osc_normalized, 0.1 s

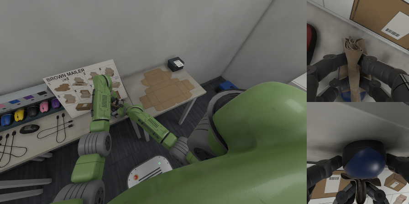R 572 19 810, 71 40 -57, -49 87 0, 50, tips 19 -25 144, 18 41 148, -18 95 135, -18 -71 146. L 603 34 834, 12 6 -99, 43 -90 0, 2, tips 19 2 147, 18 -16 146, -18 -12 147, -18 6 147. Base. Camera 96 -33 1490, 49 -26 -83, -46 -89 0

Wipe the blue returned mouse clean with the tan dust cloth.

[0.000, 0.000, 0.000, 0.000, 0.000, 0.000, 0.45, 0.000, 0.000, 0.000, 0.000, 0.000, 0.000, 0.000, 0.000, 0.000, 0.000, 0.000, 0.000, -0.022, 0.007, 0.007, 0.002, -0.008, 0.001, 1.00, 0.000, 0.000, 0.000, 0.000, 0.000, 0.000, 0.000, 0.000, 0.000, 0.000, 0.000, 0.000, 0.000, 0.000, 0.000]
